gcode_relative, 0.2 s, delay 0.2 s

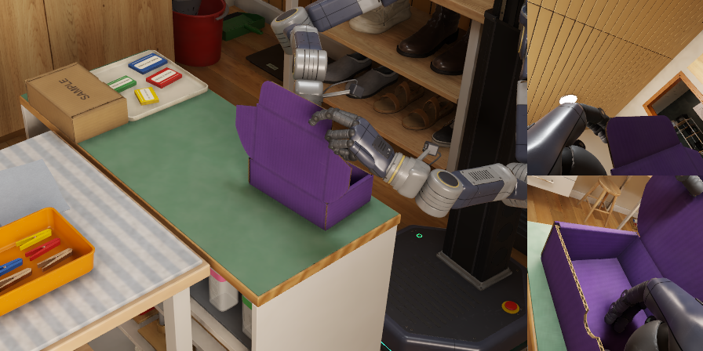R 539 31 858, 1 1 -100, 65 76 1, 26, tips 13 26 124, 24 68 126, 7 67 126, -10 40 66, -22 39 59. L 605 144 1048, 47 -83 -30, -22 22 -95, 64, tips 19 -7 125, 23 -87 125, 6 -87 125, -10 -40 66, -21 -39 60. Base. Camera 1479 1178 1954, -47 -65 -59, -82 57 1

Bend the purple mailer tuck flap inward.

T1 G91 G1 X0.0 Y0.0 Z0.0 A0.0 B0.0 C0.0 S25.0
T1 M100 (thumb) 1.2 0.5 1.0
T1 M100 (index) 0.7 1.0 0.7
T1 M100 (middle) -0.2 -1.1 -0.3
T2 G91 G1 X-4.3 Y-1.2 Z0.3 A1.4 B-5.7 C-0.1 S54.4
T2 M100 (thumb) 2.7 -11.2 1.0
T2 M100 (index) -0.2 3.9 -0.2
T2 M100 (middle) 0.0 5.3 -0.7
T2 M100 (ring) 0.0 0.0 -3.1
T2 M100 (little) -0.3 0.0 -2.1
M100 (base) -0.1 -0.1 0.0
